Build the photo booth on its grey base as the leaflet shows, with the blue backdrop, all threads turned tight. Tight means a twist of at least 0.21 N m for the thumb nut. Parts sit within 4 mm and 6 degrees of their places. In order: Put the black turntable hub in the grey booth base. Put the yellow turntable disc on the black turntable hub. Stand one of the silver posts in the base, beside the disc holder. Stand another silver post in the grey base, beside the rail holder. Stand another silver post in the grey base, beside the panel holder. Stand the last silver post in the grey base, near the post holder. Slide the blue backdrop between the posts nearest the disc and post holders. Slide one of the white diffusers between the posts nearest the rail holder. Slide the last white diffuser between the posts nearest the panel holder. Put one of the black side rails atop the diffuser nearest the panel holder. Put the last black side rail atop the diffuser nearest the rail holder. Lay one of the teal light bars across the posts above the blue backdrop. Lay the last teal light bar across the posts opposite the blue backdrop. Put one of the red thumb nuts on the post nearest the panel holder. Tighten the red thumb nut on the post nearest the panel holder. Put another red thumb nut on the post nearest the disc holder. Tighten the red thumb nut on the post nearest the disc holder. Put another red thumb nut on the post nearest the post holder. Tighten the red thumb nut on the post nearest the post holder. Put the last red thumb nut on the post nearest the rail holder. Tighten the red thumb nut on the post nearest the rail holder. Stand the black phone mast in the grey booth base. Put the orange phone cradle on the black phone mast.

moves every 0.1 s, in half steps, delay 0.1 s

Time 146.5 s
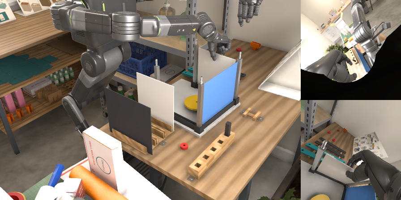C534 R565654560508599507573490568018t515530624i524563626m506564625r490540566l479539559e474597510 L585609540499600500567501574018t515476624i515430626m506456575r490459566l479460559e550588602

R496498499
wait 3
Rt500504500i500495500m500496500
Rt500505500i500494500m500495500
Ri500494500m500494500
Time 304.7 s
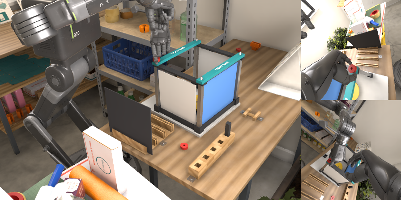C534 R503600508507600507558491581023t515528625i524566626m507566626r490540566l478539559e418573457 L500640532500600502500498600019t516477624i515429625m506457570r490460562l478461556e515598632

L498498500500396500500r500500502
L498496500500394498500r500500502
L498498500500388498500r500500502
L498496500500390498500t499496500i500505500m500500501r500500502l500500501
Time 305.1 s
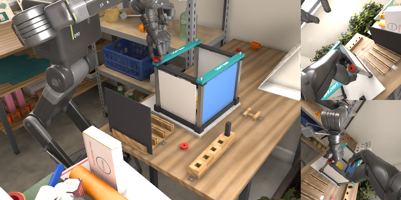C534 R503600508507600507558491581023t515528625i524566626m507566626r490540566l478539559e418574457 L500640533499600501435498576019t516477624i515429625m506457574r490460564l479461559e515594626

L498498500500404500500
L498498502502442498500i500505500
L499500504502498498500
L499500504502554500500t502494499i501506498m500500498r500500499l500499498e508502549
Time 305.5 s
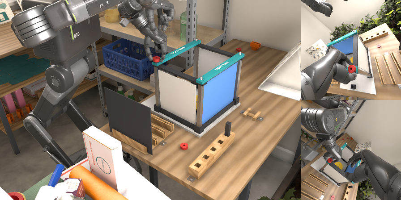C534 R502601508507600507558491581023t515528625i524566626m507566626r490540566l478539559e418574457 L500640532499600500406499533015t514474624i515432626m506457574r490460566l479461560e514592611

L499500506500592502500m500500497r500500497l501500497
L499498506500608500500t501493498i501506498m500500497l501499497
L499498504500614500500t499493498i501507498m500500497r500500497l501499497e503524581
L498498502498610500500t498491498i501509498m500500497r500500497e499510566
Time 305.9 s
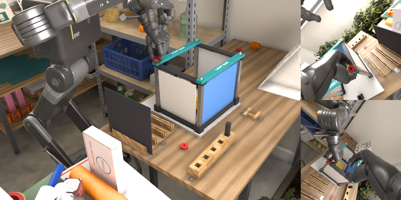C534 R503601509507600507558491581023t515528625i524566626m507566626r490540566l478539559e418574457 L500640533499600502441498581012t517473624i516434625m506457571r490460563l479460557e515594624

L498498500498606502500t498491498i501511498m500500497r500500497l500500498
L500496500498600502500m500500497r500500497l500500498
L500496500498598502500t499489497i501512497m500500497l500500498
L500498500498598502500t499488497i502512497m500500497r500499497l500499498
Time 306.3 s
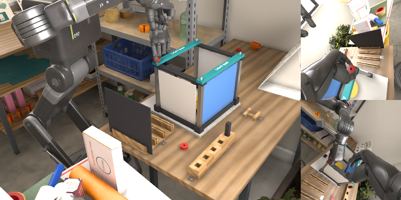C534 R503601508507600507558491581023t515528625i524566626m507566626r490540566l478539559e418574457 L500640533500600502508498600012t516473624i515434625m506457567r490460559l479460554e515597632

L498498500498602502500
L498498502500608502500m500499498l500499498
L498498502500614500500m500499498r500499499
L498498500500618500500
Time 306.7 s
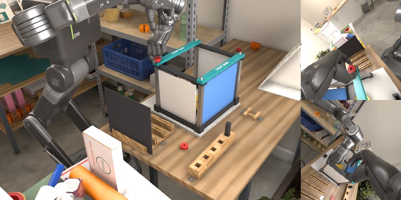C534 R503601508507600506558491581023t515528625i524566626m507566626r490540566l478539559e418574457 L500640533500600501570499571012t516472624i515434625m506456564r490459557l478459552e516604625

L498498500500610500500t499494499i501506499
L496498499500594500500t499500500i500501500m500501501r500501501l500500501
Lt499501500i500499500
L498498502502496500500t499502500i500499500e500494502
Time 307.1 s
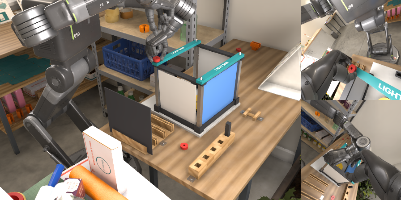C534 R503601508507600507558491581023t515528625i524566626m507566626r490540566l478539559e418574457 L500640532500600500600500510013t517473624i515433626m506456564r491459557l478459552e513607606

L499498504502442500500t499502500i500498500e511498552
L499498506500406500500t499502500i500497500
L499498506500390500500i500498500
L499498504500384500500i500498500m500500501e509486600
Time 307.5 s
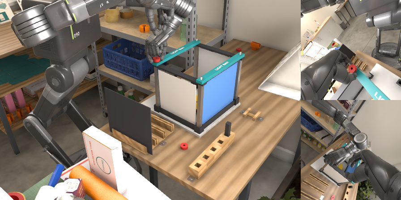C534 R503601508507600507558491581023t515528625i524566626m507566626r490540566l478539559e418574457 L500640532500600501587499549017t516476624i515431626m506457564r491460558l478459552e515606613

L498498502500386500500m500500504r500500502l500500501
L498496502500392500500t500501500m500500505r500500503
L496496499498396500500t500501500m500500504r500500503l500500502
L498498500498400500500r500500503l500500502
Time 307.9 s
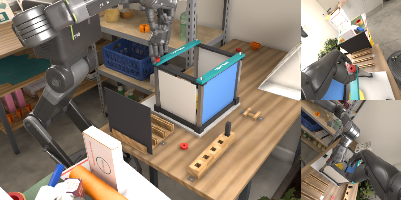C534 R503600508507600507558491581023t515528625i524566626m507566626r490540566l478539559e418574457 L500640533500600502530498596018t516476624i515429626m506457568r491460560l478459553e516602629

L498498502498402500500m500500502r499499503l501502503e497476504
L498498502500400500500m500500502r499499503l500501503
L496498499500396500500m500500502r500500502
L498500500500392500500m500500502r500500502l500500502
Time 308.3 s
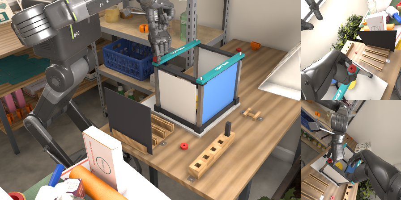C534 R503600508507600507558491581023t515528625i524566626m507566626r490540566l478539559e418574457 L500640533499600501463499593019t516477624i515429626m506457571r490459563l478460557e515597631

L498498500500386500500i500501500m500499503r500501502l501501503
L498496500502392498500t500496501i500505500e492476406
L498496500502406498500
L498498502502436498500t500499500i500502500m500500501
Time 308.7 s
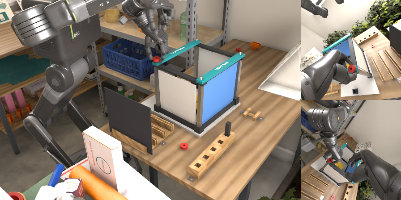C534 R503601508507600507558491581023t515528625i524566626m507566626r490540566l478539559e418574457 L500640532499600500411499545016t516475625i515432626m506456574r490460566l479461560e515593617

Lt500495499i501506499m500501500l500500499
Lt500497499i500502499l501500500
L499498504502498500500i500503499
L499498504t500494499i500506499m500500499r500500499l500500499
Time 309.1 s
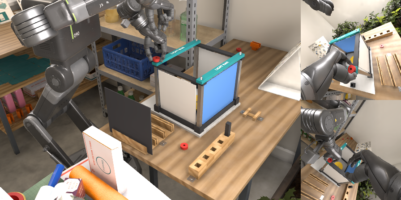C534 R503601508507600507558491581023t515528625i524566626m507566626r490540566l478539559e418574457 L500640532499600500403499526014t515474624i516433625m507457574r490460566l479461559e513592609

Lt501489498i501511498m500500497r500500497l500500497
L500498502500504500500t501486497i501513497
L499498504500514500500t501488497i501511497m500500497r500500497l501500497
L499498504500532500500t501492498i501508498m500500497r500500497
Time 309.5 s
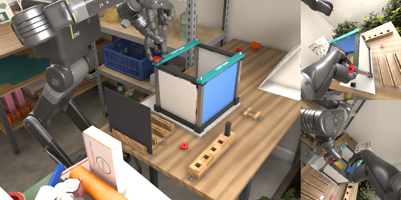C534 R502601508507600507558491581023t515528625i524566626m507566626r490540566l478539559e418574457 L500640532499600500404499527012t515473625i515435626m507457571r490460563l479461557e513591609

L499498504500562500500t500494498i501506498m500500497l501499498e510506560
L499498504500590500500t499496499i501504499m500500497r500499498l500499498
L499498504498604502500t498497499i501503499m500499498e508518592
L497498504498606502500t497495499i501505499m500499500r500499499
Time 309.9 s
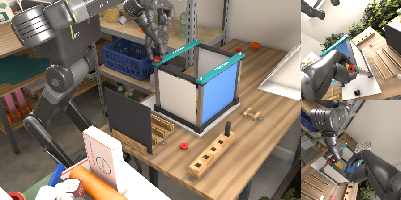C534 R502601508507600507558491581023t515528625i524566626m507566626r490540566l478539559e418574457 L500640532499600502425498567013t517473624i515434625m507457567r490460560l479460554e515593618

L498498502498604502500t497493498i501508498m500499499r500499499
L498498502498604500500t498490497i502511497m500499498r500499498l500499499
L500498500498602500500t497491498m500500497l500499498
L500496500498600502500t497490498i502512497m500500497r500499498
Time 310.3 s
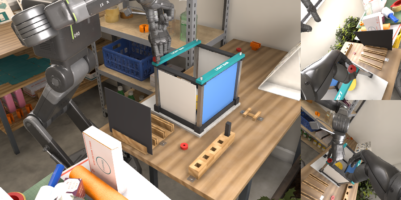C534 R503601508507600507558491581023t515528625i524566626m507566626r490540566l478539559e418574457 L500640533500600502486498599013t518472624i515434625m507455566r490459558l478459553e516597631

L498496500498600502500t495489497i502513496
L498498502498602502500i502513497r499499498l500499499
L498498502498584500500t493491497i502511497
L500498500498560500500t493492498i502509498
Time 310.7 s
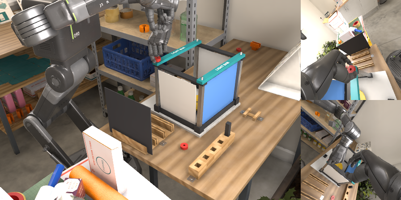C534 R502600508507600506558491581023t515528625i524566626m507566626r490540566l478539559e418574457 L499640533500600501550499586011t520471624i515435625m507455563r490458556l478458551e516604629

L500498500500472500500t491493498
Lr500499500
hold
hold
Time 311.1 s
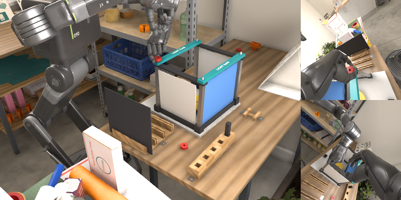C534 R502600509507600507558491581023t515528625i524566626m507566626r490540566l478539559e418574457 L499640533499600501545499589011t516472624i516437625m507455563r490457556l478458551e516604629

hold
Lt496494498i500506498
L500498500500500500500t496494499i500505499
Ll500501500
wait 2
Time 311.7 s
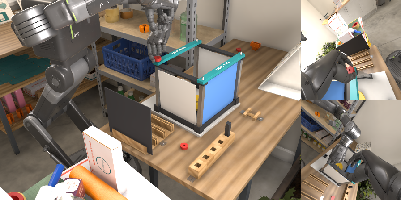C534 R503601508507600507558491581023t515528625i524566626m507566626r490540566l478539559e418574457 L499640533499600501545500589011t515473624i516437625m507455563r490457556l478458551e516604629

Lt498496499i501503499
Lt500499500i500501500
Lt500501500i500499500l500499500
L500500500t499502500i499498500
Lt499502500i500498500
Lt498503500i500497500
Lt498505500i500495500m500501503r500502502l501502502
Lt498505500i500495500m500500506r500501503l501501503
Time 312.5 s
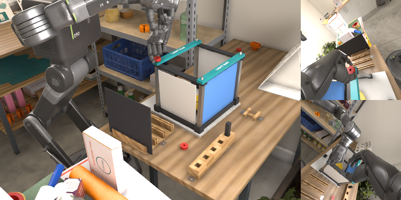C534 R503601508507600507558491581023t515528625i524566626m507566626r490540566l478539559e418574457 L499640533499600501545499589017t516476625i516433625m507456563r490457556l477458551e516604629

Lt499502500m500500506r500502506l501502505
Lm499500506r500500504l500501503
Lt500499500i499499500m499501505r500500504
Lr500500502l501500502
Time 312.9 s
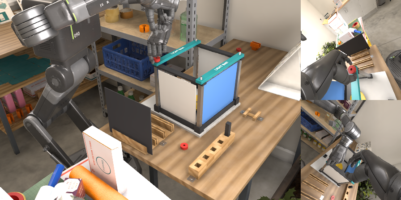C534 R503601508507600507558491581023t515528625i524566626m507566626r490540566l478539559e418574457 L499640533499600501545499589021t515479625i516429625m506456571r490459562l478460556e516604629

Lm500500502r500500502l501500502
Lr500500502
Ll500500502
Lr500501501
L502500500500500498500m500500501r500501501
L506500499501500496500t500498500i500501500l501501501
L506500499t500495499i500503499
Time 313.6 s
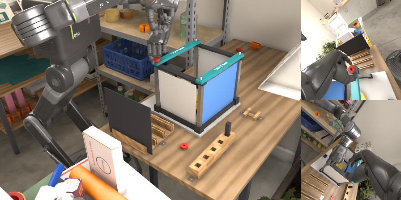C534 R503601508507600507558491581023t515528625i524566626m507566626r490540566l478539559e418574457 L499640533500600501545499589021t515479625i515428625m506457574r490459565l478460559e516604629

Lt500499500i500501500
L500500502t500497500i500503500
Lt501493499i501507499m500500498r500500498l500499498
Lt500501500i500501500m500499500r500501500l500499500
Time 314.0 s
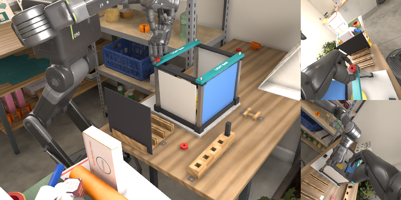C534 R503601508507600507558491581023t515528625i524566626m507566626r490540566l478539559e418574457 L500640532501600501545498589017t515476624i515429625m506457574r490460566l479461560e516604628

Lr500500501
Lt500505501i500497501r500500501l500500501
L498498502t500503500m500500501
L496496501498500500500t500503500
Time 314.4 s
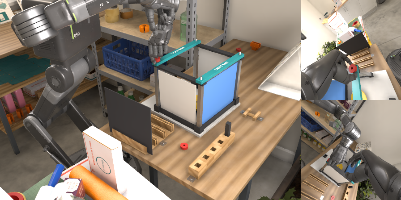C534 R503601508507600507558491581023t515528625i524566626m507566626r490540566l478539559e418574457 L500640532501600501545498589018t515476625i515429626m506456574r490460566l479460560e516604628

L496496503
L496496503t500499500
hold
hold
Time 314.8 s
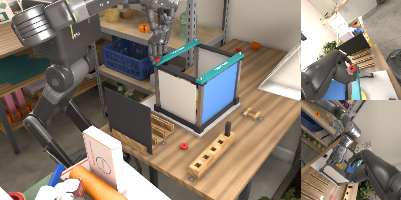C534 R503601508507600507558491581023t515528625i524566626m507566626r490540566l478539559e418574457 L500640532501600501545499589020t515478624i516429626m506456574r490460566l478460560e516604629

hold
L498498500500500502500t500496500i500506500
Lt500495500
L498498500500500502500t500495500i500506500
L500498502t500501500i500507500
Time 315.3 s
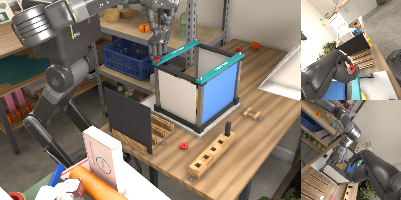C534 R503601508507600507558491581023t515528625i524566626m507566626r490540566l478539559e418574457 L500640532500600500545500589014t515474625i516433626m506456574r490460566l478460560e516605629

Lt500493498i500509497m500500499
Lt502478493i503521492m500500497r500500497l500500498
Lt504465486i506531485l501500497
L500498502500508500500t504463485i506533484m500500497r500500497
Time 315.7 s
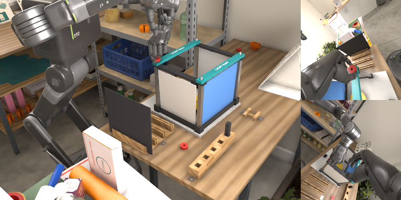C534 R503601508507600507558491581023t515528625i524566626m507566626r490540566l478539559e418574457 L500640532500600500545500589012t515473624i515436625m506456572r490460564l478460559e516605629

L498498502500520500500i506534484m500500497r500500497l501499498
L498498502500530500500m500500497r500500497l501500498
L498498502500534500500i506534483m500500497r500500497l500500498
L498498502500536500500m500500497r500500497l500500498
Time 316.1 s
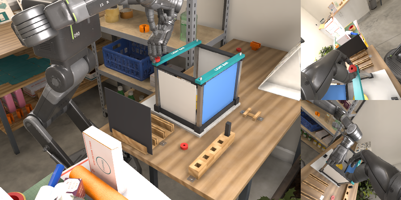C534 R503601508507600507558491581023t515528625i524566626m507566626r490540566l478539559e418574457 L500640532500600501557500582011t517472624i516436626m506456569r490460561l479460555e516606627

L498498502500536500500
L496498501500536500500t499465485m500500497r500499497l500499498
L496498501500536500500
L498498502500530500500t496466485m500500497l500499498e499494478
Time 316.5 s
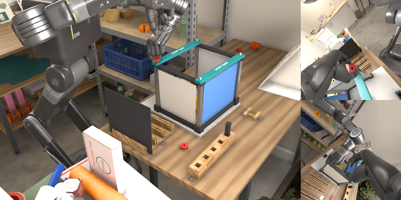C534 R503601508507600507558491581023t515528625i524566626m507566626r490540566l478539559e418574457 L500640532500600500575500566010t522471624i515436625m507456565r490460558l478459553e516607621

L497498504500522500500
L497496504500516498500t493466485i507535483m500499498r500499499
L497498504500514500500
L498498502500514500500
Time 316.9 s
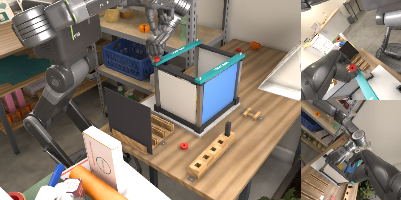C534 R503601508507600507558491581023t515528625i524566626m507566626r490540566l478539559e418574457 L500640532500600500584500555010t523471624i515436625m507455563r490459556l478459552e515607618

L498498502500514500500t492467485i507535482r499498499
L497498504500514500500
L500498502500498500500t491466485
hold
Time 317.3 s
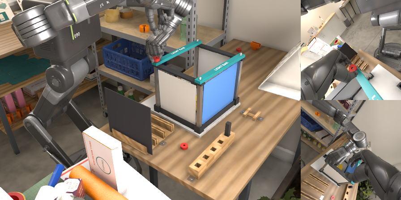C534 R503601508507600507558491581023t515528625i524566626m507566626r490540566l478539559e418574457 L500640532500600500588500548010t522471624i515436625m507455562r490457556l478459551e515607615

Lt490467485i507536482
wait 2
Lt494475491i505527489
Lt497493498i501508498
Lt500501500i500499500
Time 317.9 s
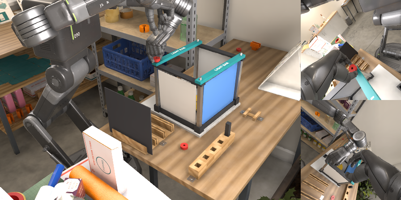C534 R503601508507600507558491581023t515528625i524566626m507566626r490540566l478539559e418574457 L500640532500600500586500552011t521471624i515436625m507455562r490457556l478459551e515607616

Li500499500
Lt499502500i500499500
Lt499502500i500498500
L498498502t498506500i501495500m500501502r500501502l500500502
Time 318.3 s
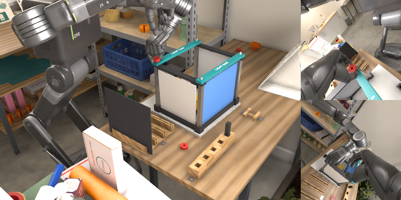C534 R503601508507600507558491581023t515528625i524566626m507566626r490540566l478539559e418574457 L500640532500600500586500551015t522474624i515433626m507455562r490457556l478459551e515607616

Lt496508500i501492499m500501507r500502504
Lt495506500i500494500m500501509r501503505l501502505
Li500497500m500501507r500501506l501501503
Lt497500500m500500505
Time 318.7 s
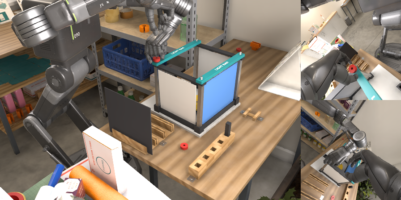C534 R503601508507600507558491581023t515528625i524566626m507566626r490540566l478539559e418574457 L500640532500600500586500551025t517481624i515425625m507457570r490460560l478460555e515607616

Lr500500504l500500502
Lr500500502
Lr500500502
Ll500500501
Lt500501500l500500501
L498488502t500502500i500499500
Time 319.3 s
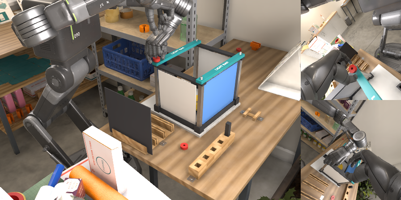C534 R503601508507600507558491581023t515528625i524566626m507566626r490540566l478539559e418574457 L500640532500600500586500551025t515481624i515425626m507456574r490460566l478460558e515607616

L498472502
L498462502l501501501
L500464502
L494480511500502498500
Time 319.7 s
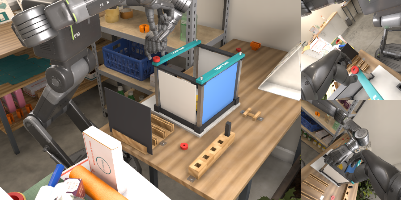C534 R503601508507600507558491581023t515528625i524566626m507566626r490540566l478539559e418574457 L500635532500600500586500551027t515482624i515424626m507456574r490460566l478461559e515605615

L487502524503508496500
L476524543503514492500
L468538558506520489500e503508539
L460548571506524487500
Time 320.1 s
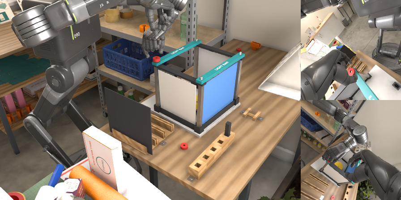C534 R503601508507600507558491581023t515528625i524566626m507566626r490540566l478539559e418574457 L497637537504600502589496545027t515483624i515424626m507456574r490460566l479461559e515605618

L455556581508528487500
L452564584508528487500
L454568585508528487500
L457570583508524487500
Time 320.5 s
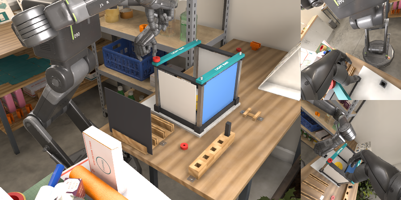C534 R502601508507600507558491581023t515528625i524566626m507566626r490540566l478539559e418574457 L489649553514599505595485528027t515483624i515424626m507456574r490460566l479461559e516608628

L459572581508522489500e493520552
L459574579508520489500
L462576576507518491500
L464580574505514491500
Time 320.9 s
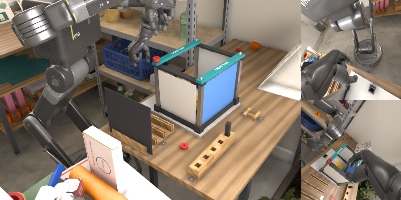C534 R503601508507600507558491581023t515528625i524566626m507566626r490540566l478539559e418574457 L482663569523597507596476513027t515483624i515424626m507456574r490460566l479461559e514613638

L468584572505512493500
L471586569505508493500
L473590565505504495500
L476592561503500496500
